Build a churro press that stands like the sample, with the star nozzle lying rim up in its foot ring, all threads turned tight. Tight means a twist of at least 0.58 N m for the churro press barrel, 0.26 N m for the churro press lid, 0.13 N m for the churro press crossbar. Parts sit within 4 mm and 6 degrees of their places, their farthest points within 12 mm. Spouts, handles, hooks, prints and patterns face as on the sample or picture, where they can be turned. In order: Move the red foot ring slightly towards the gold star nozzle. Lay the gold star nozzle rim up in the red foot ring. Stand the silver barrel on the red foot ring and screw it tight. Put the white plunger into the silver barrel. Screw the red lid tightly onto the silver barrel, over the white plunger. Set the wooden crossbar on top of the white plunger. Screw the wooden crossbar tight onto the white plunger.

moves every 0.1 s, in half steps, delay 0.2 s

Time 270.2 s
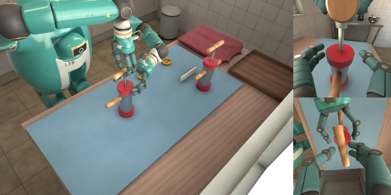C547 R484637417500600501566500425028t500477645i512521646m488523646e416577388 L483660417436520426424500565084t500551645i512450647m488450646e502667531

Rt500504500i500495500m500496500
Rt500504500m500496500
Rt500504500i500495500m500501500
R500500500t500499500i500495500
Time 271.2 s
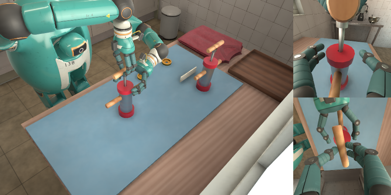C547 R484637417500600501563500422016t500483645i512515646m488518646e416577388 L483660417436520426424500565084t500551645i512450647m488450646e502667531

R500500500
hold
hold
Rt500504499i500497499m500497499
R500500500500502500500t500499500i500501500m500501500
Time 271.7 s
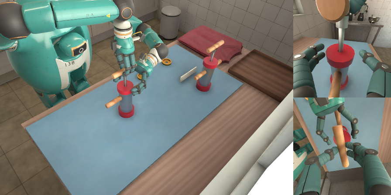C547 R484637417500600501557500418016t500483645i512515646m488518646e416577388 L483660417436520426424500565084t500551645i512450647m488450646e502667531

Rt500498500i500502500m500502500
Rt500497500i500503500m500503500
Rt500496500i500504500m500504500
Rt500492500i500510500m500508500
Rt500492500i500510500
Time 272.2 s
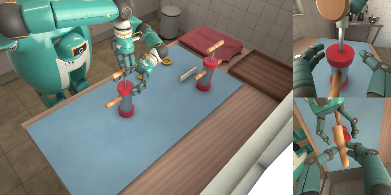C547 R484637417500600501556500417021t500480645i512517647m488520646e416577388 L483660417436520426424500565084t500551645i512450647m488450646e502667531

Rt500494500
Rt500499500i500502500m500500501
R500496500500502500500t500492500i500508500m500507500 L503498503
R500490500500504500500t500489500i500511500m500511500 L506498507
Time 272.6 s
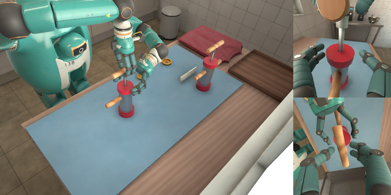C547 R484637417500600501556500417038t500472645i512527647m488527646e416577388 L483660417436520426424500565084t500551645i512450647m488450646e502667531

R500478500500506500500 L513496516
R498468499501510498500 L522494526
R493460491501516492500 L530492533
R483458478500520485500 L534492539
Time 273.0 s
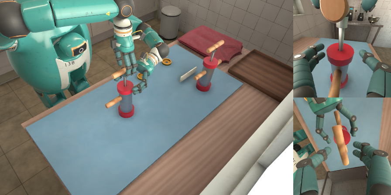C547 R484633417500600501553500415057t500462645i512536647m488537647e415575389 L485660420436520426424500565084t500551645i512450647m488450646e502666534

R472464463501524475500e424472464 L533490541503498499500
R462472449503526465500e395480445 L530490544508494497500
R453476439506526457500e377494436 L521488545513486494500
R451482438507526455500e368504441 L513490544517480494500
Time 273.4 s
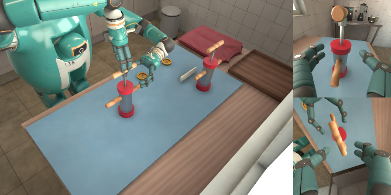C547 R480625411515599501538495408059t500461645i512538647m488538646e399570381 L493658429437521425423499564084t500551645i512450646m488450646e503663542

R451484438509526454500 L508492544520474493500
R451480438512524453500 L508486546521470491500
R452482442514522458500 L505490547518466492500
R458486449515518463500 L504490545516464493500e495426578
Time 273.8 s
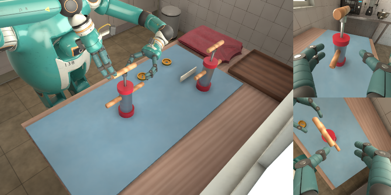C547 R471620397548588500516492402059t500461645i512538647m488538646e370575369 L496656438452535419413496549084t500551645i512450646m488450646e505653558

R471490460511514472500 L504490545514462493500
R482494476507510483500 L504490545511462494500
R492496488504504491500 L505492543509466495500
L504494538504468495500
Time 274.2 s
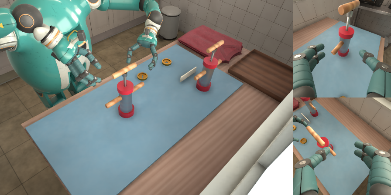C547 R463617387569573501502499400059t500461645i512538647m488538646e352583365 L497654448478547414403497523084t500551645i512450646m488450646e502637574

R501500498500500500500 L502494529501476496500
L500496517501484498500
L501498509500492500500
hold
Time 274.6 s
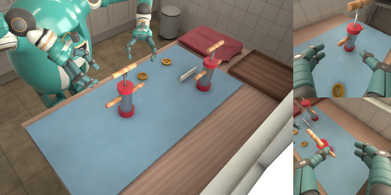C547 R463617386571571501501500400059t500461645i512538647m488538646e351583365 L498653456498550413400500502084t500551645i512450646m488450646e498627582

hold
hold
hold
hold
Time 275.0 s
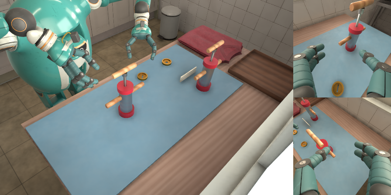C547 R463617386570571501501500400059t500461645i512538647m488538646e351583365 L499653457500550413400500499084t500551645i512450646m488450646e497626582

hold
hold
hold
hold
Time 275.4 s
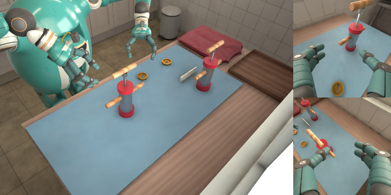C547 R463617386570571501501500400059t500461645i512538647m488538646e351583365 L499653457500550413400500499084t500551645i512450646m488450646e497626582

hold
hold
hold
hold
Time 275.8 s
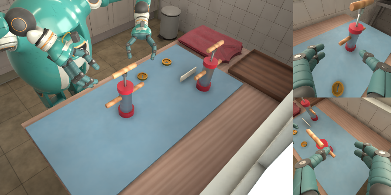C547 R463617386570571501501500400059t500461645i512538647m488538646e351583365 L499653457500550413400500499084t500551645i512450646m488450646e497626582

done
